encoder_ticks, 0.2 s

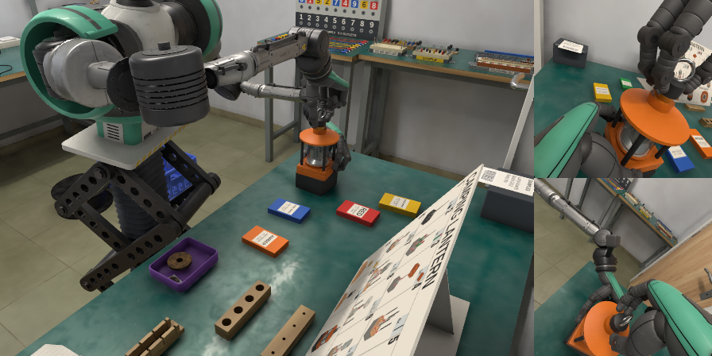R joints 104 28 -93 104 96 -52 0, 441 82 182, 0 -1 -100, 25 97 -1, 32, tips 14 23 124, 24 70 125, 6 70 125, -10 40 66, -22 39 59. L joints 7 42 -14 114 84 -47 20, 444 98 60, -17 -82 -55, -98 20 0, 70, tips 15 -5 125, 23 -90 126, 6 -91 125, -10 -43 56, -22 -42 51. Torso joints 235. Base. Camera 616 -802 561, -28 81 -52, 95 32 -1
3236,2365,990,3227,3138,1454,2046,32,14,23,124,24,70,125,6,70,125,-10,40,66,-22,39,59,2123,2530,1892,3345,3004,1513,2270,70,15,-5,125,23,-90,126,6,-91,125,-10,-43,56,-22,-42,51,235,0,0,2048

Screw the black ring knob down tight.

3143,2312,1086,3089,3300,1317,1631,31,14,24,124,24,69,125,6,70,125,-10,40,66,-21,39,59,2122,2528,1891,3341,3005,1514,2265,56,16,-30,123,23,-78,126,6,-78,123,-10,-43,56,-21,-41,52,236,0,0,2048
